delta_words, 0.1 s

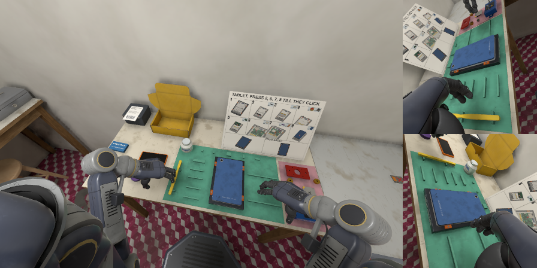R 249 565 144, 0 100 0, -57 0 82, 96, tips 15 -12 123, 21 106 124, 3 107 125, -12 108 122, -28 105 102. L -158 575 225, 0 100 0, -94 1 -33, 78, tips 15 0 124, 24 -93 125, 6 -93 125, -10 -40 66, -21 -39 60. Base. Camera 697, 0 78 63, 100 0 0

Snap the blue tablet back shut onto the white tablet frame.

done
